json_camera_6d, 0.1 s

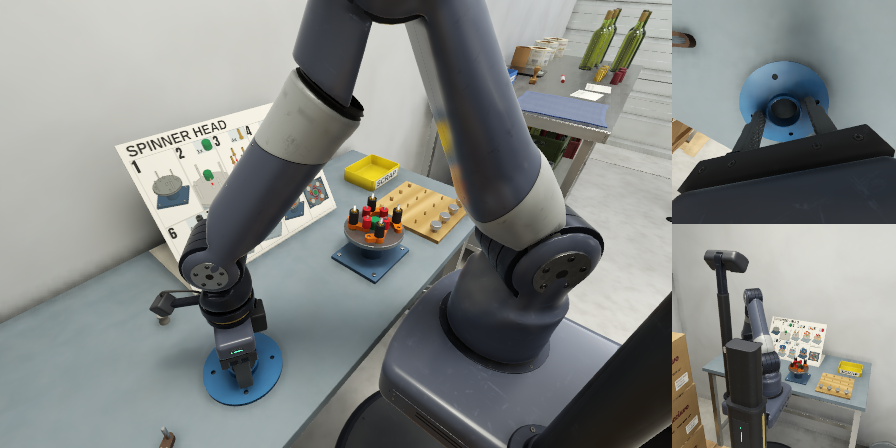R -148 214 531, -3 80 60, -35 -57 75, 59. Base. Camera 1314, 3 -80 -60
{"arm": {"position": [-0.148, 0.214, 0.531], "rotation": [-0.937, 0.186, -0.296, -0.348, -0.568, 0.746], "gripper": 0.059}, "base": [0.000, 0.000, 0.000]}

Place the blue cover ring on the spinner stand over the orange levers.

{"arm": {"position": [-0.148, 0.214, 0.531], "rotation": [-0.937, 0.183, -0.298, -0.348, -0.566, 0.747], "gripper": 0.059}, "base": [0.000, 0.000, 0.000]}
